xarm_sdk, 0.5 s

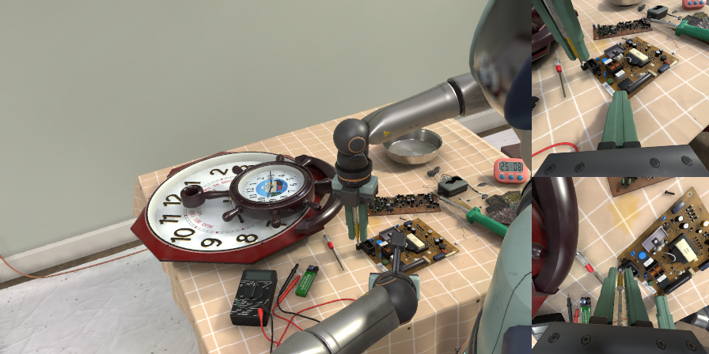R 390 -366 564, 0 0 -100, -100 -1 0, 12. L 299 -301 537, 21 -80 -56, -97 -25 0, 0. Camera 115 408 1247, 44 -72 -53, -89 -44 -14
right.set_servo_cartesian([390.2, -366.2, 564.2, 179.7, 0.0, -89.5])
right.set_gripper_position(131)
left.set_servo_cartesian([299.1, -301.2, 536.6, 179.6, -55.7, -75.0])
left.set_gripper_position(0)

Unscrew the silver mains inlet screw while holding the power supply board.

right.set_servo_cartesian([391.9, -365.2, 560.3, 179.7, 0.3, -20.5])
right.set_gripper_position(1)
left.set_servo_cartesian([299.6, -299.7, 529.8, 179.5, -54.7, -74.8])
